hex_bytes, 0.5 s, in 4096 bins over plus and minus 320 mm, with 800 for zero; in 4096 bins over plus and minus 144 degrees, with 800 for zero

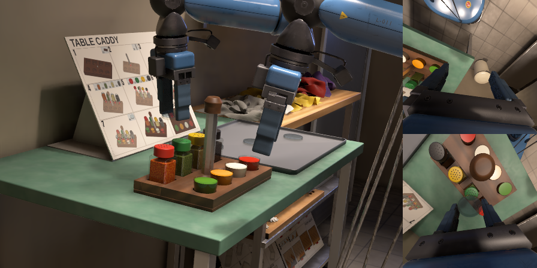R -33 266 1328, 11 99 7, 55 0 -84, 53. L 126 248 1061, -17 99 3, -20 0 -98, 94. Base. Camera 422, 2 23 97, 100 -8 0

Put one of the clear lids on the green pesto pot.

7E8AB29437FF7A481177C800800800800800800000800800800
